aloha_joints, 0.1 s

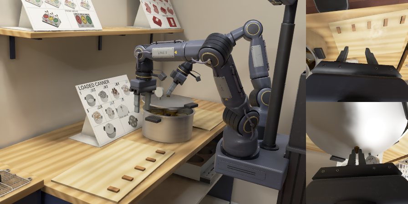R joints -33 22 -16 104 -8 32 -12, 511 -66 214, 42 26 -87, -54 84 0, 8. L joints 56 20 61 93 -38 81 1, 430 340 232, 0 0 -100, 17 98 0, 53. Torso joints 538. Base. Camera -241 1505 613, 46 -85 -25, -87 -49 7
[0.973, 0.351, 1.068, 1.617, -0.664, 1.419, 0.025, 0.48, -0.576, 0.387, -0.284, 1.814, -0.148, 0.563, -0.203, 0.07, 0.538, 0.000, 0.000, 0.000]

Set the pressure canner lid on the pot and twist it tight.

[0.974, 0.351, 1.067, 1.618, -0.664, 1.417, 0.025, 0.48, -0.585, 0.376, -0.226, 1.839, -0.132, 0.564, -0.257, 0.00, 0.538, 0.000, 0.000, 0.000]
